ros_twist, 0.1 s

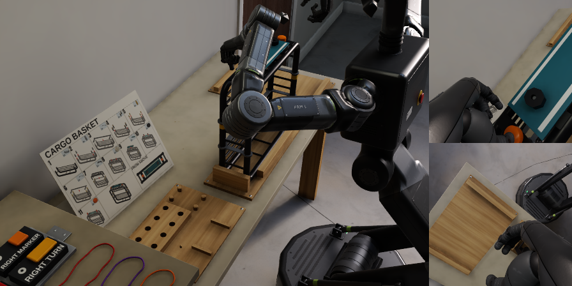R 427 -349 393, 79 8 -61, -61 -6 -79, 41, tips 15 19 124, 24 75 125, 6 75 125, -10 40 66, -21 39 60. L 401 196 402, 0 0 -100, -97 25 0, 26, tips 14 -18 124, 15 -74 126, 7 -44 74, -10 -40 66, -22 -40 59. Base. Camera -310 1408 1180, 44 -67 -60, -83 -55 0

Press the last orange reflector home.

right_twist: {linear: {x: 0.006, y: 0.002, z: -0.002}, angular: {x: 0.00, y: 0.00, z: 0.00}}
right_gripper: {position: 0.042}
right_thumb: {thumb_x: 0.000, thumb_y: 0.000, thumb_z: 0.000}
right_index: {index_x: 0.000, index_y: 0.000, index_z: 0.000}
right_middle: {middle_x: 0.000, middle_y: 0.000, middle_z: 0.000}
right_ring: {ring_x: 0.000, ring_y: 0.000, ring_z: 0.000}
right_little: {little_x: 0.000, little_y: 0.000, little_z: 0.000}
left_twist: {linear: {x: 0.010, y: -0.001, z: 0.085}, angular: {x: 0.00, y: 0.00, z: 0.00}}
left_gripper: {position: 0.023}
left_thumb: {thumb_x: 0.000, thumb_y: 0.000, thumb_z: 0.000}
left_index: {index_x: 0.000, index_y: 0.000, index_z: 0.000}
left_middle: {middle_x: 0.000, middle_y: 0.000, middle_z: 0.000}
left_ring: {ring_x: 0.000, ring_y: 0.000, ring_z: 0.000}
left_little: {little_x: 0.000, little_y: 0.000, little_z: 0.000}
cmd_vel: {linear: {x: 0.000, y: 0.000}, angular: {z: 0.00}}
